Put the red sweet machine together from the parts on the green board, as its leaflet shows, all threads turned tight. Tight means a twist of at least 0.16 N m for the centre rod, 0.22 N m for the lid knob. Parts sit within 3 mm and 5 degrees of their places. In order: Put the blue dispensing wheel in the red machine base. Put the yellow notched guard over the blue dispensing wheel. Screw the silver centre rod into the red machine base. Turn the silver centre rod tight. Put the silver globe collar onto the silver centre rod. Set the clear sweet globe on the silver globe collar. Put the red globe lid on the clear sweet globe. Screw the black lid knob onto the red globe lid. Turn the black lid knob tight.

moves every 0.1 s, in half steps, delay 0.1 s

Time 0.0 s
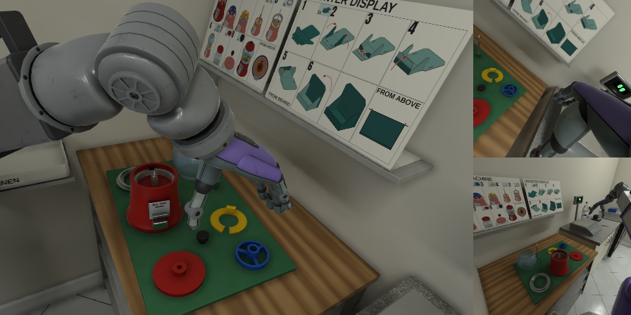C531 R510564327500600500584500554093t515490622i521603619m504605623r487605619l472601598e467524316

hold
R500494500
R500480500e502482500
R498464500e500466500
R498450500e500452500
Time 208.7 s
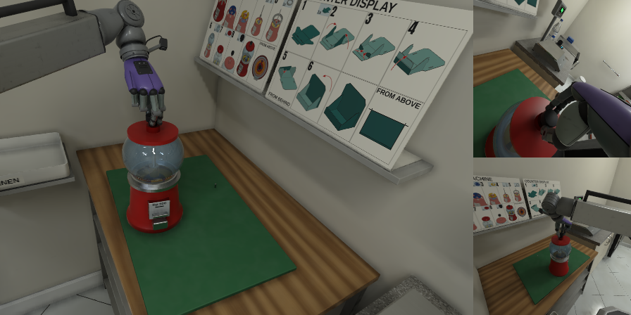C531 R461577419500600500558500419026t514525622i524566623m507566623r492529564l483531556e430531418

R500498498500494500500i500501500m500501500r499500500
R500498498500490500500t499499500r500500499
R500500498500476500500i500501500m500501500r500500499
R500500498500460500500t500499500i500501500m500502500r501500500l500500501
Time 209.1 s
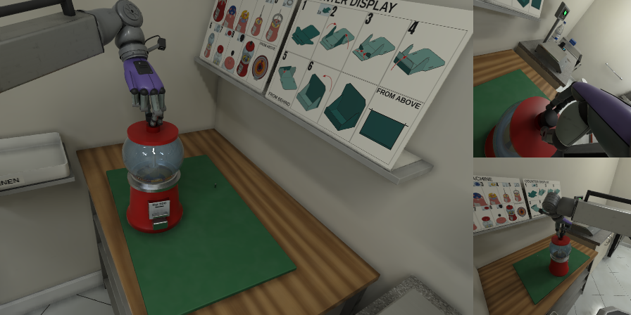C531 R461577420500600500564500423030t514523622i524568623m507568623r492529565l483531556e428532416

R500498498502448500500t500496500i500504500m500504500r500500501
R502498498502440500500t500497500m499504500
R502498496502434498500t500499500r499500502l500500502
R500498498500430498500m500501500r500500505l500500505
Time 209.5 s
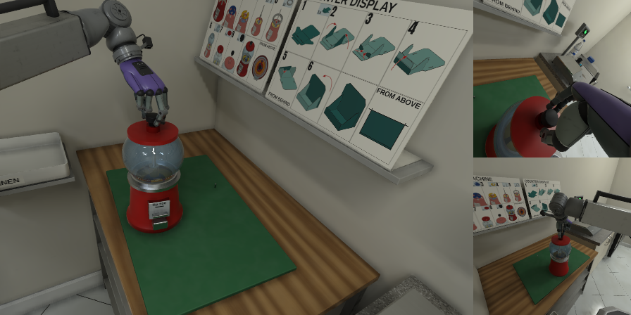C531 R461577420499600500588501452037t514520622i524572623m506572623r492529566l483531557e423532406

R500498498500428498500t501501500r500499506l500500508
R502498498502424500500t501501500r500500506l500499508
R502498498502414500500l500501507
R500498498502404500500r500501503l500501506
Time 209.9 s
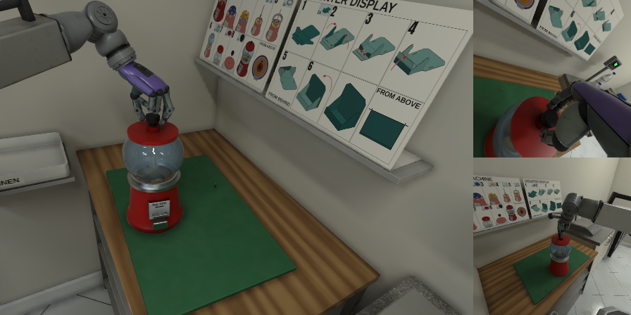C531 R461578420499600499600501502036t515521622i524572623m506573623r492529573l482531565e421532392

R500498498502396500500i499501500r500501502l500502504
R500498498502394500500r500501502
R500498498502392500500r499501501l500501502
R500498498502392500500r499501501
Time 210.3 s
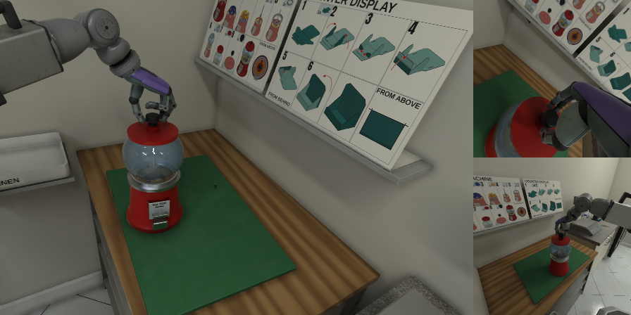C531 R461578420500600499573501568036t515522622i523573623m506573623r492530577l482532569e430533378

R502498498502394502500
R500498498502398502500
R500498500502408502500
R500496500502418502500
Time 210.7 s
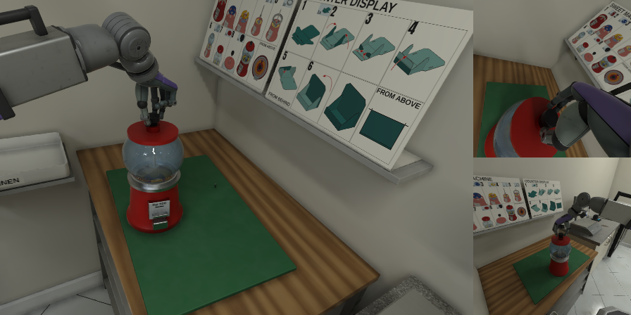C531 R461578420501600499509501600036t515522622i523573623m506573623r491531578l482533570e446532375

R500496498502432502500
R500498498500448502500
R500498498500468502500
hold
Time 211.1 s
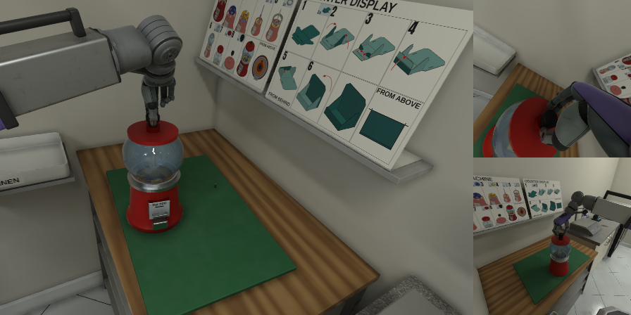C531 R461577420502600500466500594036t515521622i523573623m506573623r491531578l482533570e455532379

hold
hold
Rt500504500i500495500m500495500
Rt500506500i500494500m500494500
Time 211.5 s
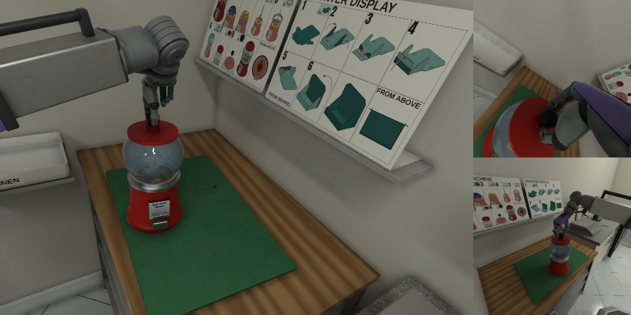C531 R461577420501600500464500593035t515522622i523572623m506572623r491531578l482533570e456532379

Rt500501500i500493500m500494500
Ri500493500m500494500
Rm500498500
Rt501515496i499494498m500494497r500500498l501500499
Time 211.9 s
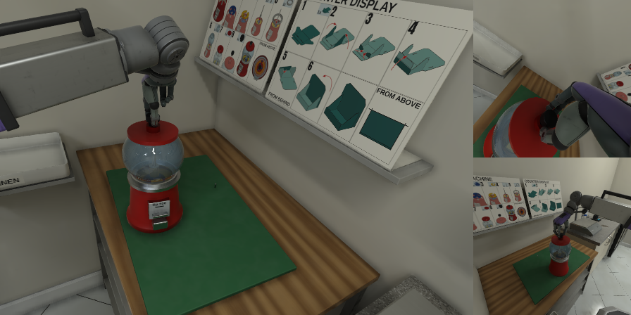C531 R461577420501600500464500593029t515521622i524566623m506566624r491531578l482533570e456532379

Rt503528491i499489497m499489495r500499496l501499497
Rt504537485i498484495m499484493l502499496
R500498498500510500500t504534486r500499496l502499496
R500498498500530500500t504534486i497483495r500499496l502500496
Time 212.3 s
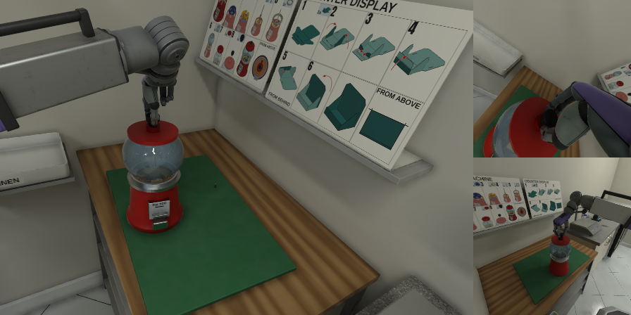C531 R461577420501600500466500594025t515525622i524565623m506565623r491530575l483531566e455532379

R500498498500552500500r500499496l501499496
R500500500500568500500r500499496l501499496
R502500498500582500500t506533486m499483493r500499496l501499496
R502500498500594500500r500499496
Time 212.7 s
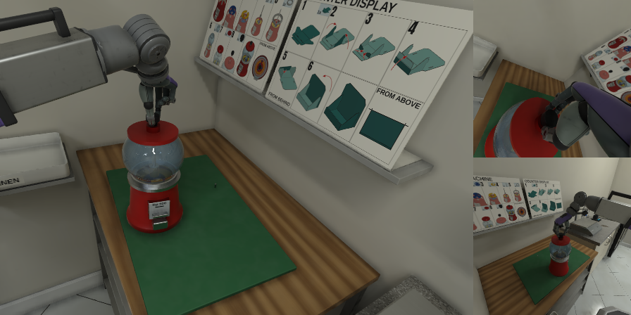C531 R461577420500600500510500599025t513525622i524565623m506566623r491529570l484530561e444532375

R502500498500604500500t507533486r500499496l500500498
R502500498500608498500t508533486r500500496l500500498
R502500496500610498500
R502500496500612498500
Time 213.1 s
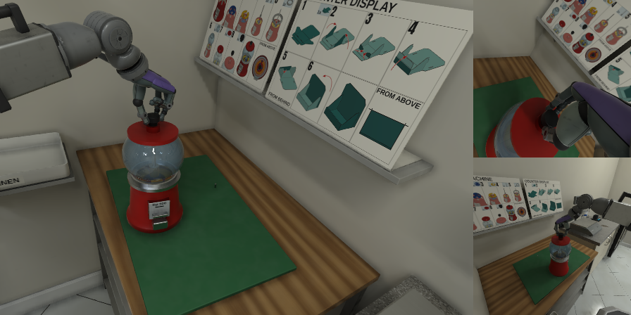C531 R461577420499600500575501567025t512525622i524565623m506566623r492528567l483530557e428533379

R502500496500600498500t509533486m500483492r500500497l500501500
R502500494498576498500
R500500494498560500500
R500500494498554500500
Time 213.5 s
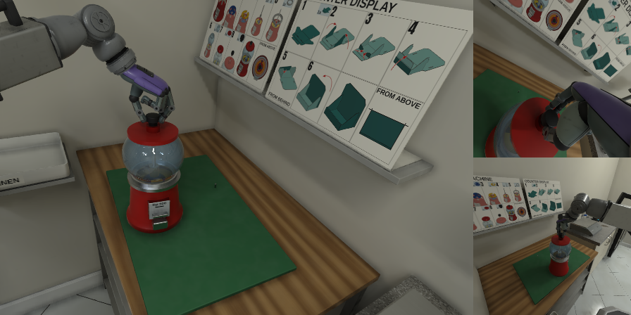C531 R461577420500600501599500515025t511526622i524565623m507567623r492528565l483531557e421532391

R500500494498554500500t512533486i497483495m498481492r500501498l501500500
R500498494498554500500
R500498494500552502500
R500500494500552502500
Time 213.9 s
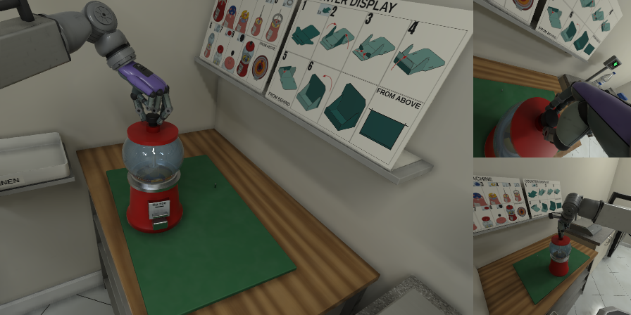C531 R461577420500600501598500479024t511526622i525565623m506566623r492529565l483531556e421532400

R500500494500552502500t513533486m500482492r500500498
R500498496498554502500
R500498496498554502500
R498500496498554500500t515533485i496482494
